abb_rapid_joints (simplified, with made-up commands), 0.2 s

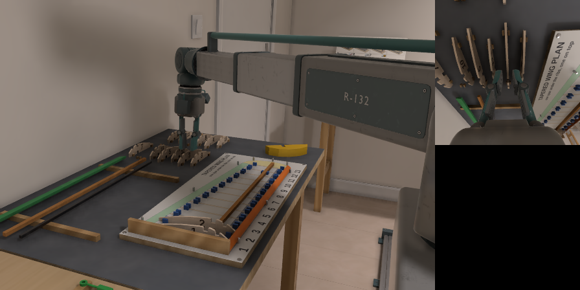R joints 41 88 195 187 3 -91 49, 685 -537 46, 0 7 -100, -100 0 0, 20. Torso joints 659. Camera 171 502 397, 36 -89 -29, -92 -39 2
MoveAbsJ [41.1,88.2,195.3,187.1,3.1,-90.8,48.9], v10, fine, tool0;
g_MoveTo 20.0;
Set_torso [659.4];

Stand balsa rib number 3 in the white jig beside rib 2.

MoveAbsJ [41.1,87.1,195.5,187.4,3.1,-89.8,48.8], v80, fine, tool0;
